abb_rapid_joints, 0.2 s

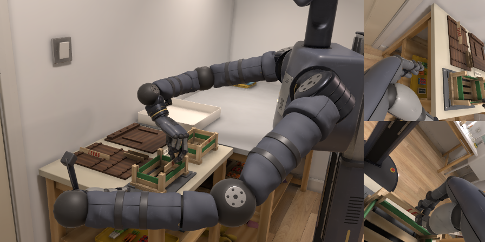R joints 72 20 -81 84 115 -87 -100, 431 9 100, 0 18 -98, -93 36 7, 0, tips 15 39 125, 24 53 126, 7 54 126, -10 42 56, -22 42 51. L joints 46 39 -27 51 106 -91 15, 567 279 112, -50 -83 -26, -81 33 49, 96, tips 15 12 123, 21 -106 124, 4 -106 125, -13 -107 122, -28 -104 102. Torso joints 635. Camera 314 1068 609, 9 -94 -34, -99 -11 4
T_ROB_R: MoveAbsJ [72.1,19.7,-81.3,83.6,114.6,-86.6,-100.4], vmax, fine, tool0;
T_ROB_R: g_MoveTo 0.0;
T_ROB_R: Set_thumb [15.1,38.7,124.8];
T_ROB_R: Set_index [23.7,52.9,126.3];
T_ROB_R: Set_middle [6.8,53.9,125.6];
T_ROB_R: Set_ring [-9.7,42.3,56.3];
T_ROB_R: Set_little [-21.9,42.2,51.0];
T_ROB_L: MoveAbsJ [45.6,39.4,-26.9,50.9,106.0,-91.2,14.8], vmax, fine, tool0;
T_ROB_L: g_MoveTo 96.0;
T_ROB_L: Set_thumb [15.1,12.0,123.1];
T_ROB_L: Set_index [21.1,-105.7,124.2];
T_ROB_L: Set_middle [4.0,-106.2,125.3];
T_ROB_L: Set_ring [-12.5,-106.9,121.5];
T_ROB_L: Set_little [-28.1,-104.4,102.2];
Set_torso [635.1];

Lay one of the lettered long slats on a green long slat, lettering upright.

T_ROB_R: MoveAbsJ [71.9,19.8,-81.1,83.3,114.8,-86.1,-99.3], vmax, fine, tool0;
T_ROB_R: Set_thumb [16.3,48.8,121.7];
T_ROB_R: Set_index [22.7,47.6,124.4];
T_ROB_R: Set_middle [6.3,49.4,123.5];
T_ROB_R: Set_ring [-9.7,42.5,56.2];
T_ROB_R: Set_little [-21.3,41.4,51.5];
